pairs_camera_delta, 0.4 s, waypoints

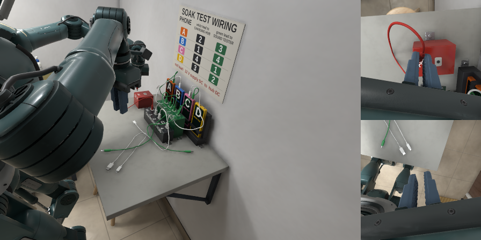R -162 -35 549, -10 80 60, 83 39 -39, 13. L -238 -193 1121, -17 73 66, 96 -2 27, 8. Base. Camera 606, 14 -82 -55

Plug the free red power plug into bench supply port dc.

R: position x=+0 y=+0 z=+0 | L: position x=+14 y=-3 z=-11 rotation rx=+9.8 ry=+31.1 rz=+19.4 grip=-8 | base forward=+0 left=+0 turn_left=+0.0
